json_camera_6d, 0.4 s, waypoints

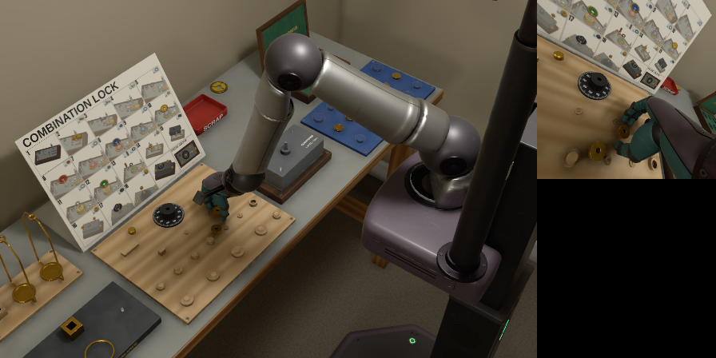R -123 74 1685, 0 70 71, -56 -59 58, 35, tips 15 22 125, 24 72 125, 6 72 126, -10 40 66, -22 39 59. Base. Camera 1272, 0 -70 -71
{"arm": {"position": [-0.123, 0.074, 1.685], "rotation": [-0.831, 0.396, -0.390, -0.556, -0.592, 0.583], "gripper": 0.035, "thumb": [0.015, 0.022, 0.125], "index": [0.024, 0.072, 0.125], "middle": [0.006, 0.072, 0.126], "ring": [-0.010, 0.040, 0.066], "little": [-0.022, 0.039, 0.059]}, "base": [0.000, 0.000, 0.000]}

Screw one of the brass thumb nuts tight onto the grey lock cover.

{"arm": {"position": [-0.123, 0.074, 1.686], "rotation": [-0.832, 0.395, -0.390, -0.555, -0.593, 0.583], "gripper": 0.022, "thumb": [0.015, 0.029, 0.125], "index": [0.024, 0.065, 0.125], "middle": [0.006, 0.065, 0.126], "ring": [-0.010, 0.040, 0.065], "little": [-0.021, 0.039, 0.059]}, "base": [0.000, 0.000, 0.000]}
